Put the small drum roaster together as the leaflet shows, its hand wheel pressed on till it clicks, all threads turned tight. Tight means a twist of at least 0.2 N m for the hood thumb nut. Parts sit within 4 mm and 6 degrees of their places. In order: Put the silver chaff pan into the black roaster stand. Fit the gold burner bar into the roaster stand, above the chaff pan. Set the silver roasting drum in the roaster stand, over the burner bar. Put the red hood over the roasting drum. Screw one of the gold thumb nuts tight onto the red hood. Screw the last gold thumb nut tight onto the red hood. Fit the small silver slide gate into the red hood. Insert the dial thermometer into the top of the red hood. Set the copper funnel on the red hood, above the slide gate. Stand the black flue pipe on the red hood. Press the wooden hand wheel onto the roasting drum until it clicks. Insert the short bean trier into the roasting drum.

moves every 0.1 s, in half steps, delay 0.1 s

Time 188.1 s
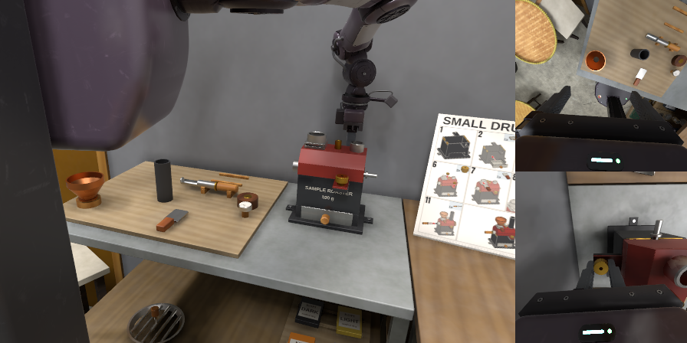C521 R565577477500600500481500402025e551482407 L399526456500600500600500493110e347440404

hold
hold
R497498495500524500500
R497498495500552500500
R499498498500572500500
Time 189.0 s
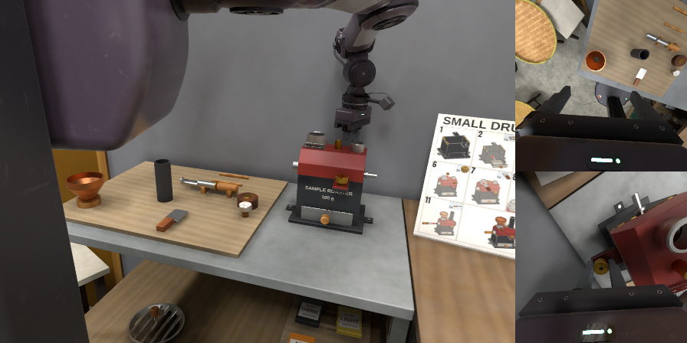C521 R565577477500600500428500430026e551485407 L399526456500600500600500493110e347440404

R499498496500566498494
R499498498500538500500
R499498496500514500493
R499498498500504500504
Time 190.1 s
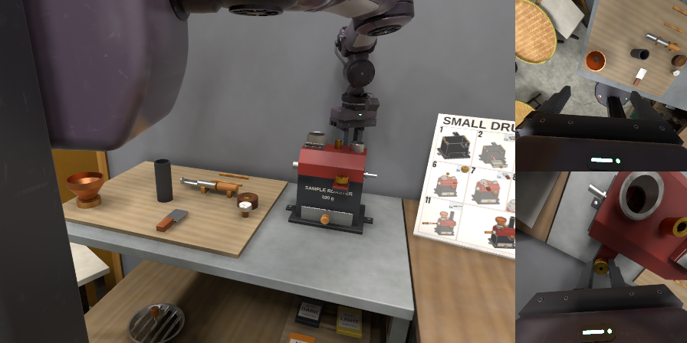C521 R564577477500600500404500470026e551487407 L399526456500600500600500493110e347440404

R499498498502534500500
R499498496500524500500
hold
hold
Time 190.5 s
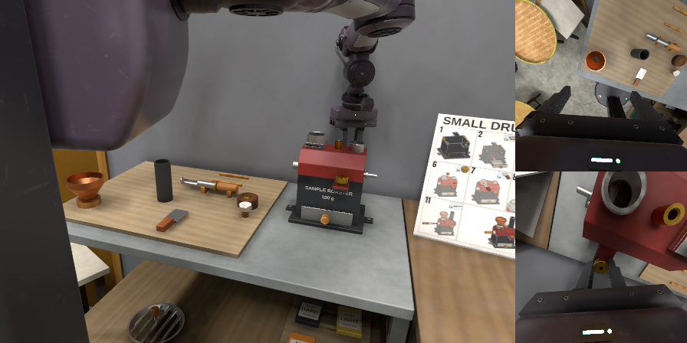C521 R564577477500600500401500485026e552488407 L399526456500600500600500493110e347440404

R499498496500502500511
hold
hold
hold
hold
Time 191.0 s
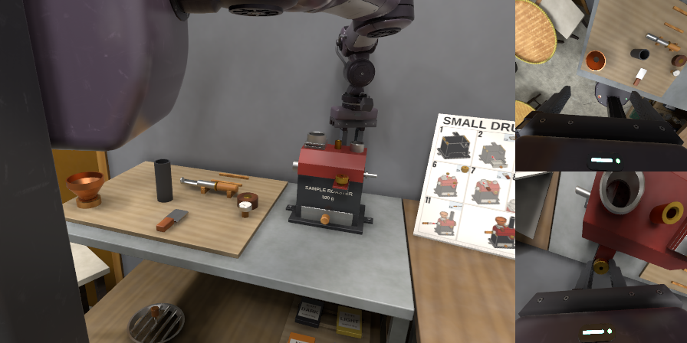C521 R565577477500600500401500486035e551488407 L399526456500600500600500493110e347440404

hold
R495492495e494490509
R495466495500498498500e500470502
R493434494500494498500e506456499
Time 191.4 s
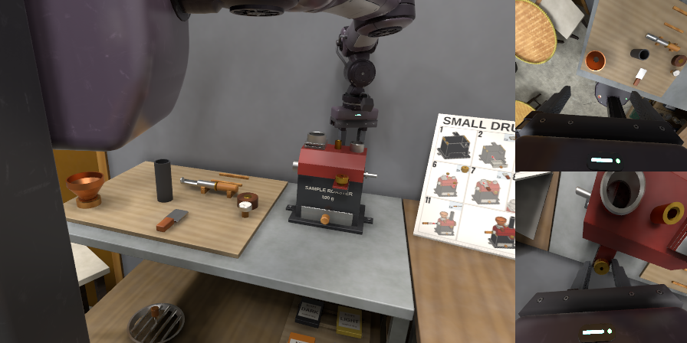C521 R565577477500600500401500486037e552487407 L399526456500600500600500493110e347440404

R480414489500478500500e508440492
R461406483500458500500e508426485
R438418473500446500500e506426481
R420442465500440500500e506448481
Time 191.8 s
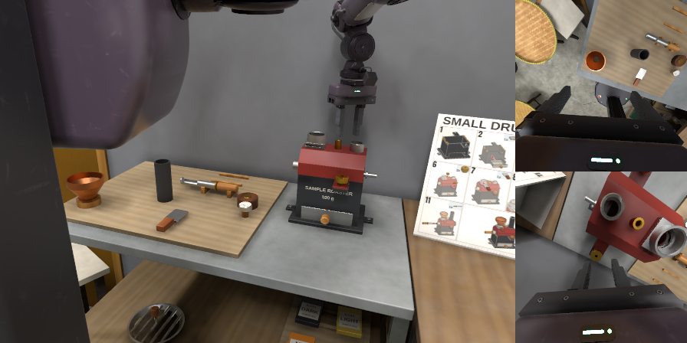C521 R560560476500600501405501469037e555473403 L399526456500600500600500493110e347439404

R402468461500438500500e508474483
R393490457498440500500e502484492
R389498456500440500500
R389500456500440502500
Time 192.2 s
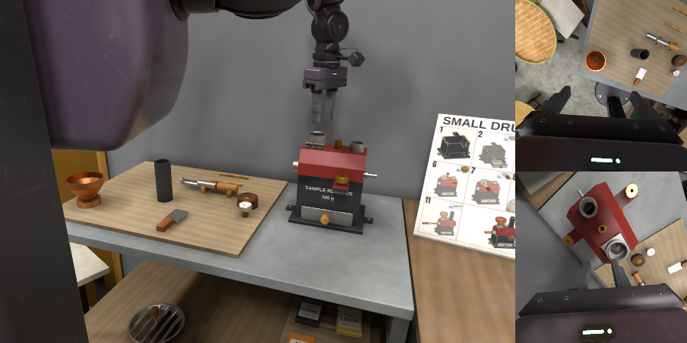C521 R540552468501600501429501429037e558465397 L399526456500600500600500493110e347440404

R389498456500442502500
R387498455500442500500
R389500456500440500500e468486530
R391500456498440501500e461484534
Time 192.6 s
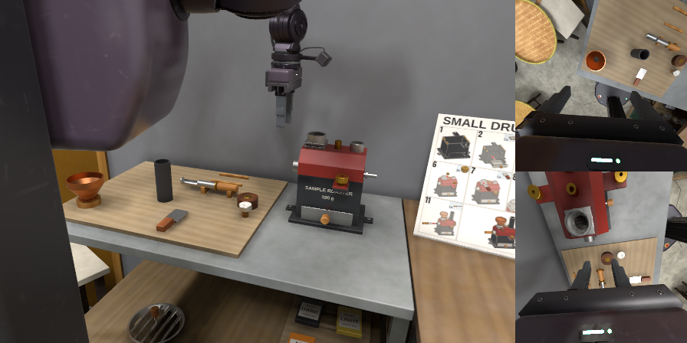C521 R515552458500600501468501405037e556463399 L399526456500600500600500493110e347440404

R391500456498442501500e458490538
R391508456500440500500e451492542
R396528459500438500500e444500547
R406548462500438502500e440512548
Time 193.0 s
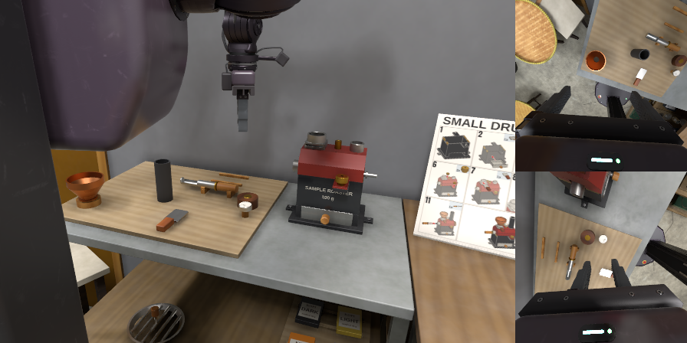C521 R491553449500600500515500401037e547460407 L399526456500600500600500493110e347439404

R416568464500440502500
R425580470502442500500
R429584471502442500500e434550544
R429584469500440502500
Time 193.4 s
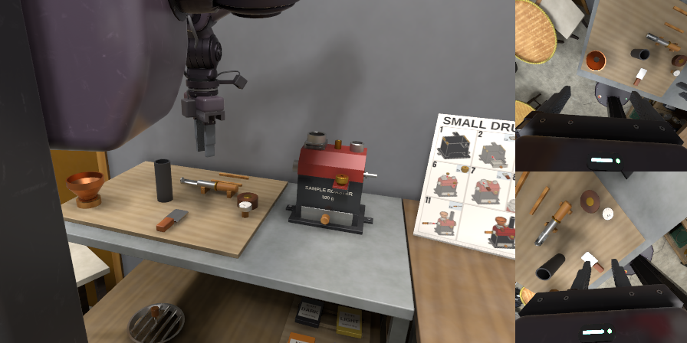C521 R471567441500600500558500419037e533465417 L399526456500600500600500493110e347440404

R429584469500442502500
R433580472502446500500
R444568477502454500500
R461548483500466502500
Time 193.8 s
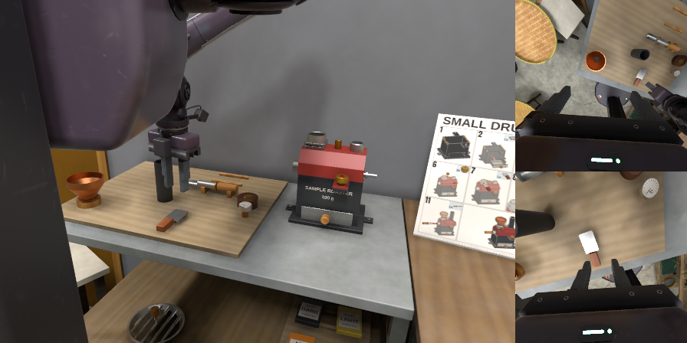C521 R455586435500600500588500452037e517476425 L399526456500600500600500493110e347439404

R480524489500482502500
R497506495
hold
hold
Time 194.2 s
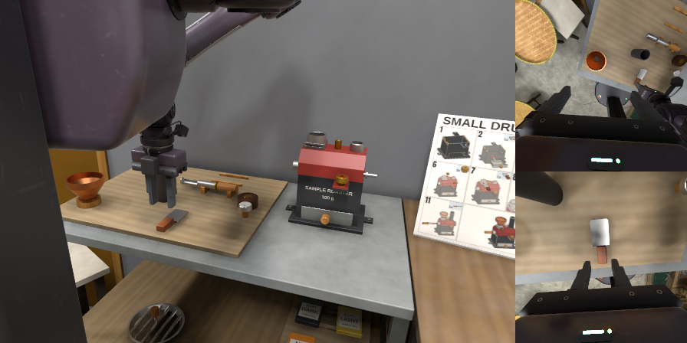C521 R449593433500600500594500467037e510480426 L398526456500600500600500493110e347439404

hold
hold
R502498499
R506500499
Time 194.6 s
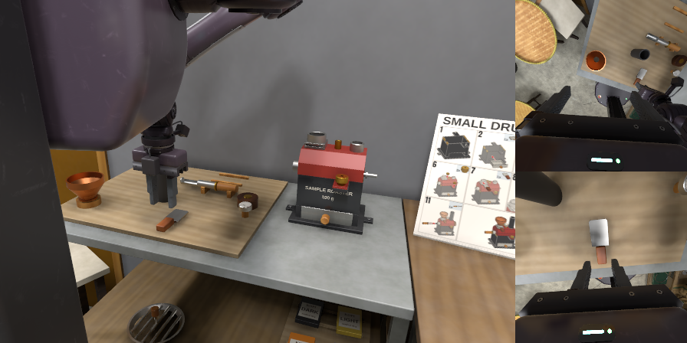C521 R450593433499600500594500467037e510480426 L398526456500600500600500493110e347440404

hold
hold
R500498498
hold
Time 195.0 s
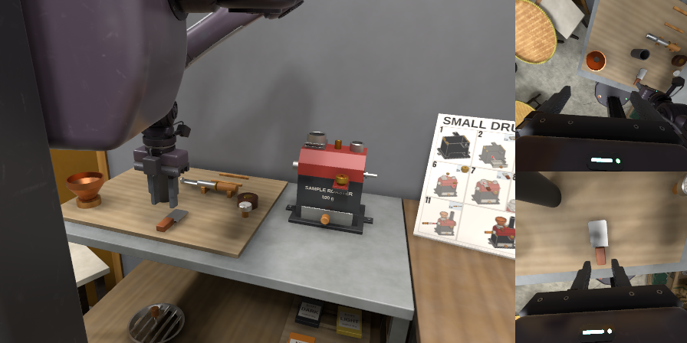C521 R450593433499600500594500467037e511480426 L399526456500600500600500494110e347440404

R500508498500498500500
R502528499500498498500
R502544499502498499500
R500548498502498500500e479526501
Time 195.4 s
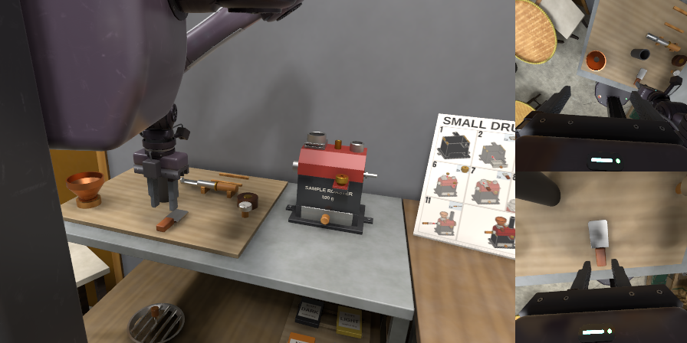C521 R450596433500600500595500468037e509482426 L398526456500600500600500493110e347440404

R500542500e484526500
R502532499e494532499
R503520497e500526498
R502508499
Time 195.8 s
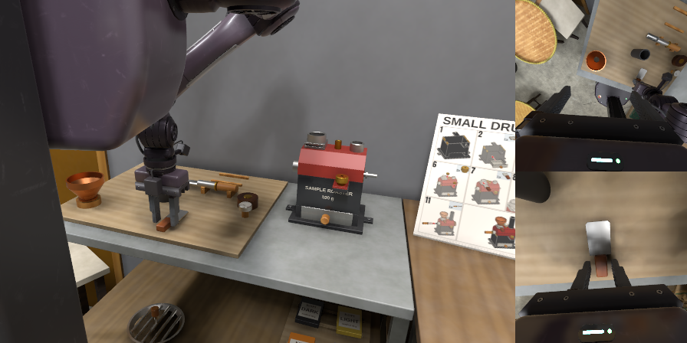C521 R450606433500600500595500469037e507489426 L398526456500600500600500494110e347440404

hold
hold
R500498498500500500463
hold
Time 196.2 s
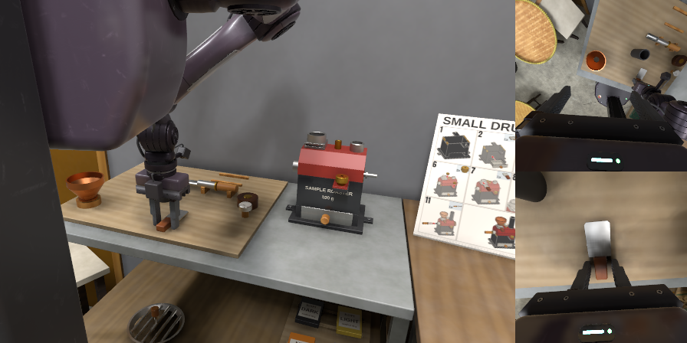C521 R450607433500600500595500469037e507490426 L398526456500600500600500493110e347439404

hold
hold
hold
hold
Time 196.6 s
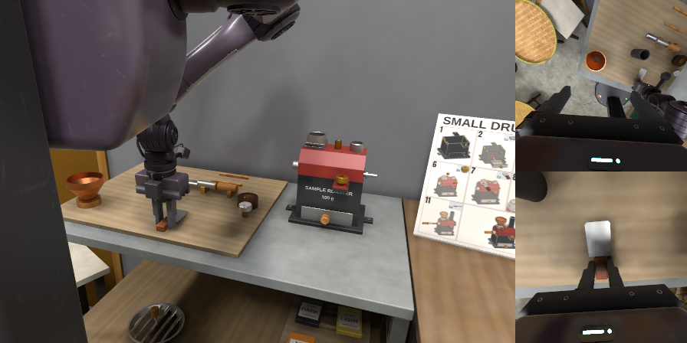C521 R450607433500600500595500469021e507490426 L398526456500600500600500493110e347439404

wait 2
R508470494
R515442487
R542438471
R569446452
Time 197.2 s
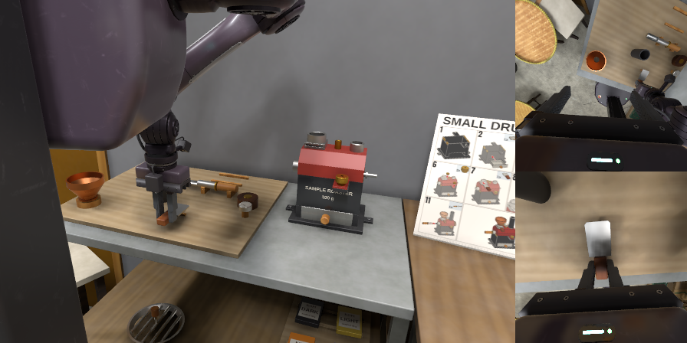C521 R451601432500600501595500469021e510486426 L398526456500600500600500493110e347439404

R583450443
R589452443e585454470
R594452458e594460458
R598452476e608478441
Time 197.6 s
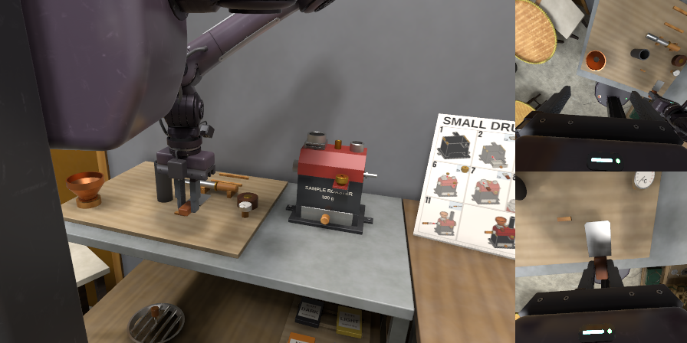C521 R469589421500600501595500468021e529476421 L399526456500600500600500493110e347439404

R603454489e614490424
R605454498e612496409
R605456506
R603458516
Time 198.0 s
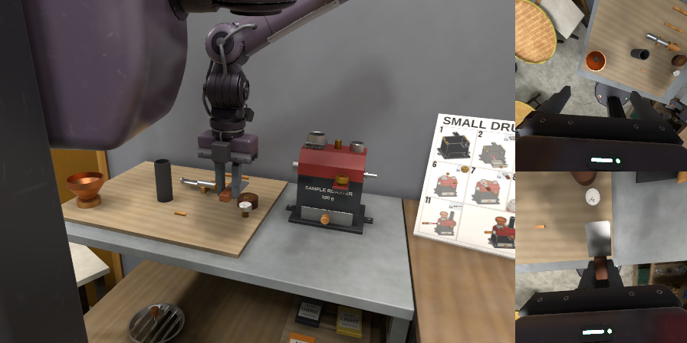C521 R491579418500600500595500469021e554473404 L399526456500600500600500493110e347439404

R600458527
R598460537
R597462541
R591464542
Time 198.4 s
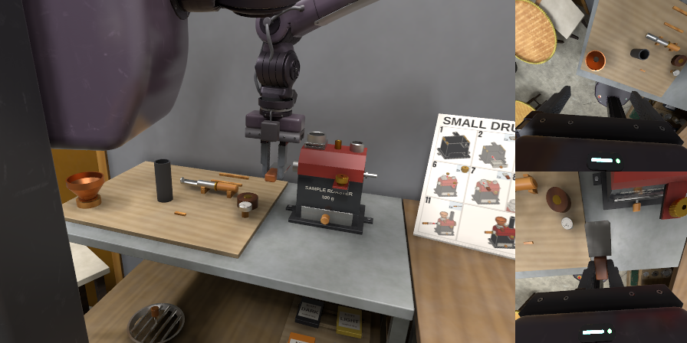C521 R514570424499600500595501469021e568471384 L399526456500600500600500493110e347439404

R571474541500498498500
R547484536
R522490521e493490511
Re493492511
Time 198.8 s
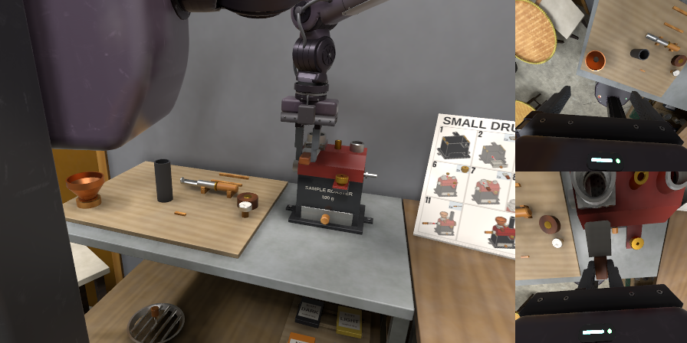C521 R530564434500600500595500469021e571471377 L399526456500600500600500493110e347439404

hold
hold
hold
hold
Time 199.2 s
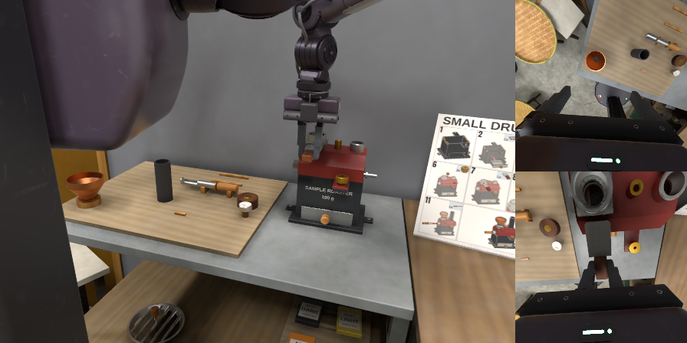C521 R531564435500600500595500469021e571470377 L399526456500600500600500493110e347439404

hold
R497500497
hold
hold
hold
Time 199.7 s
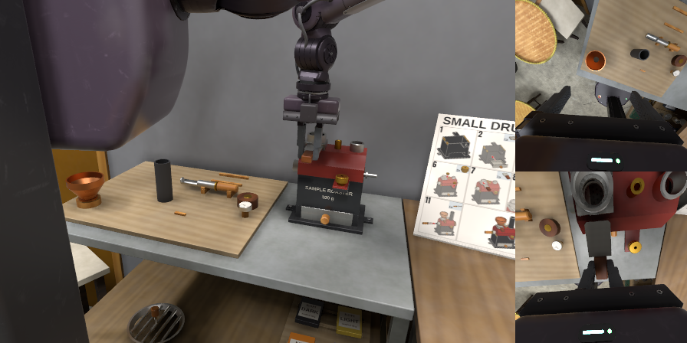C521 R531564434500600500595500469021e571470378 L399526456500600500600500493110e347439404

R498496500
R499496504
R501496506
R501498506
R501498506
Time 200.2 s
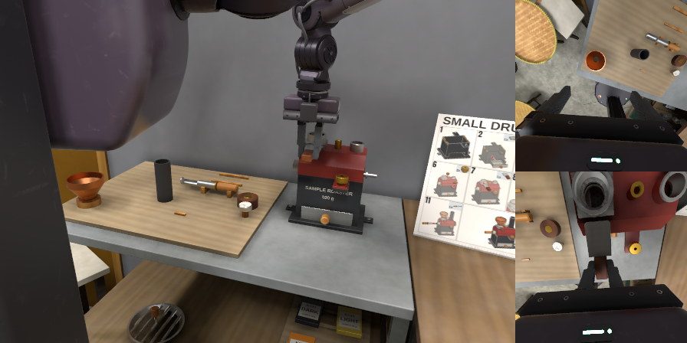C521 R531564435500600500595500469021e570470378 L399526456500600500600500493110e347439404

R501498506
R503498507
R503498507
R501498504
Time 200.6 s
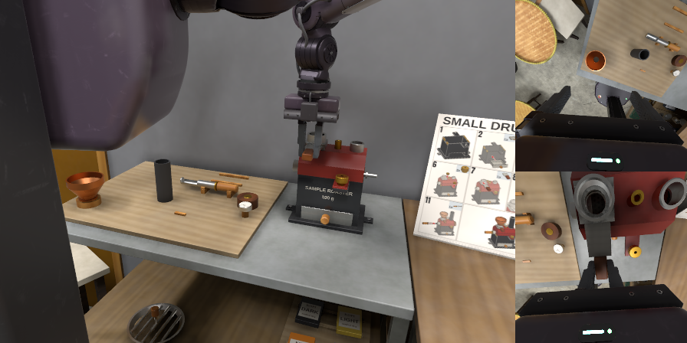C521 R531564437500600500595500469021e570470379 L399526456500600500600500493110e347439404

hold
hold
hold
R505496515
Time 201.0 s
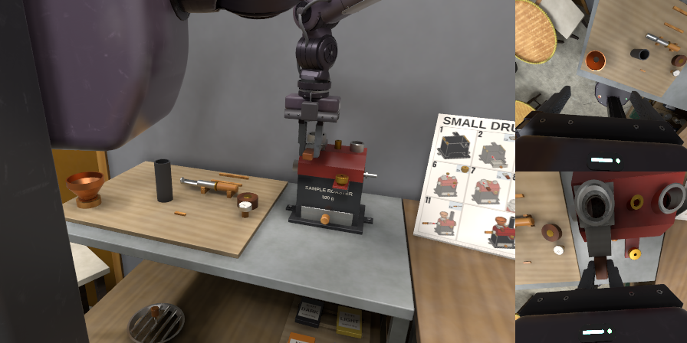C521 R532564438500600500595500469021e570470380 L399526456500600500600500493110e347439404

R511496533
R511498533502500500500
R507498524
R504498517
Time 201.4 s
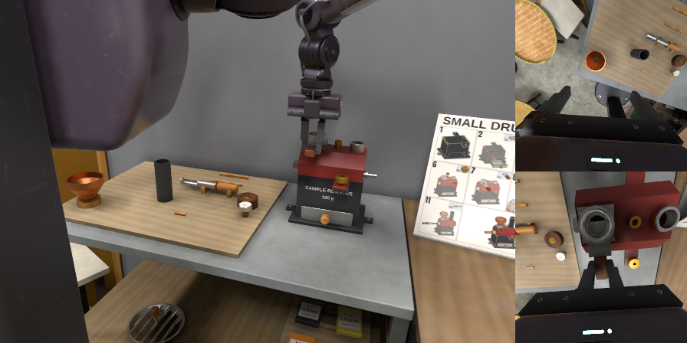C521 R534564445500600501595500469021e568469383 L399526457500600500600500494110e347439404

R503498513
R503498507
hold
R499498498
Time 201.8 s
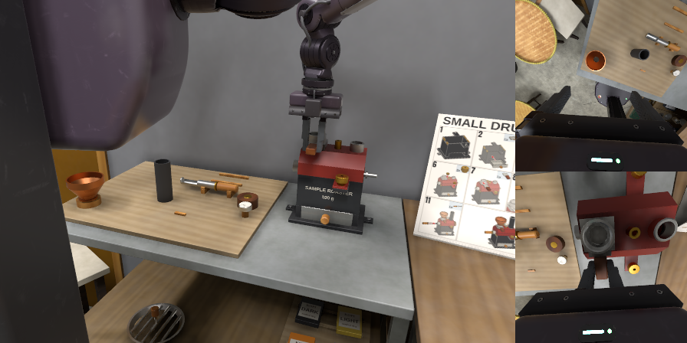C521 R535564448500600501595500469021e567469385 L399526456500600500600500493110e347439404

hold
R499498498500500500513
hold
hold
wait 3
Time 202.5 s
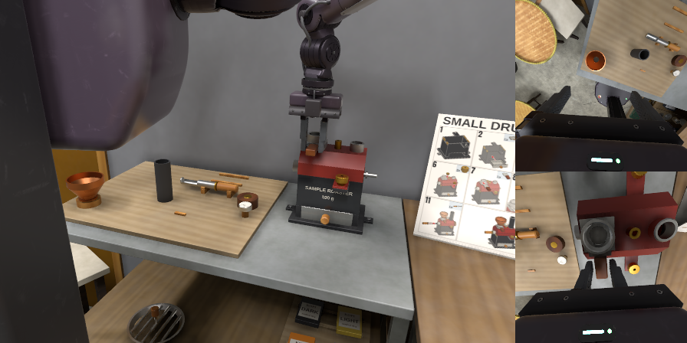C521 R535564448500600501595500469034e567469385 L399526456500600500600500493110e347439404

R499494498
R493468496500498500500e496482501
R480444497500492500513
R439454498500474500500
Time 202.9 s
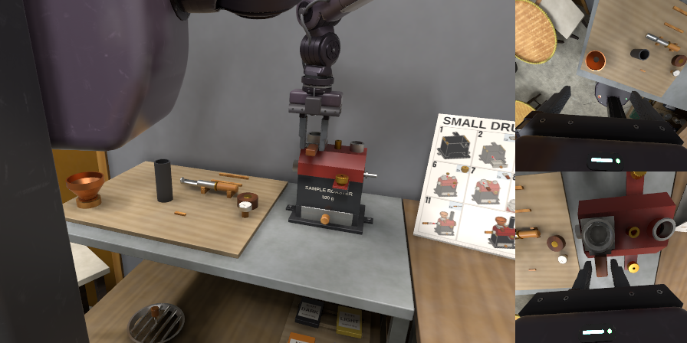C521 R534561447500600501595501470034e567467385 L399526456500600500600500493110e347440404

R398482497498456500500
R381502499499446498500
R387518500500442498500e445486569
R416558499500442500500e451504562
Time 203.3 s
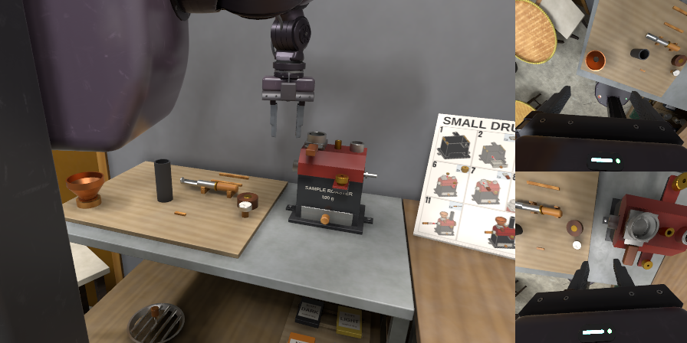C521 R515556447500600500600500499047e560463394 L399526456500600500600500493110e347439404

R448596496500444502500e458530556
R462612495500446502500
R468612497500448500500
R473594500502456500500e467556537
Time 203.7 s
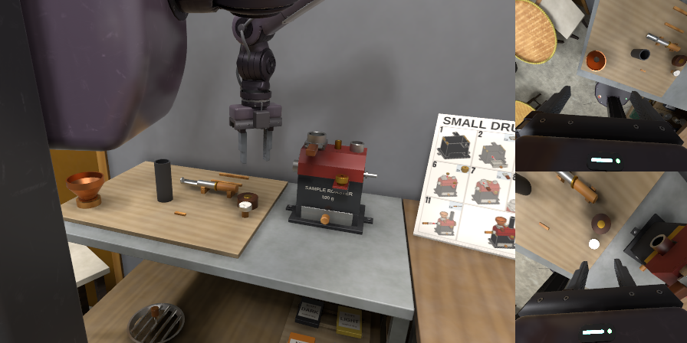C521 R500574447500600500591500542047e550468407 L399526456500600500600500493110e347440404

R478570499502466500500e478552524
R488536497502482500500
hold
R502498499500500500500
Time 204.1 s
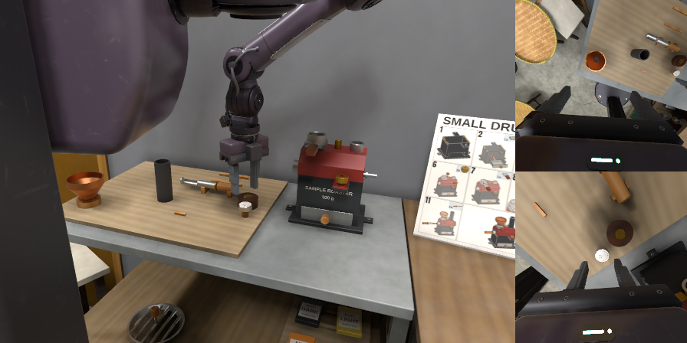C521 R495590447501600500577500564047e545477412 L399526457500600500600500493110e347440404

hold
R500500498
R500504498
R502520500500496502500e500526502
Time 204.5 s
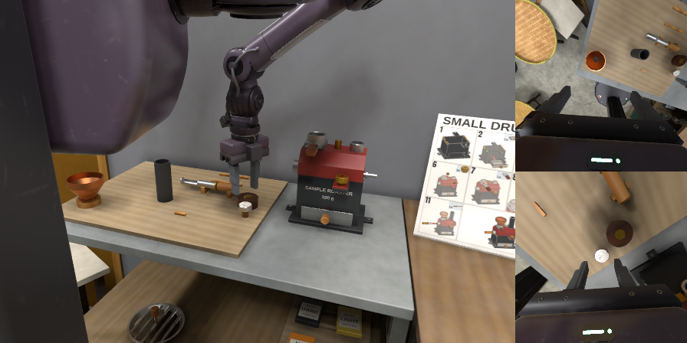C521 R496590447501600500577500564047e545477412 L399526456500600500600500493110e347440404

R502538500500494502500e501542502
R502548499502496500500
R502544499502498500500
R500536498
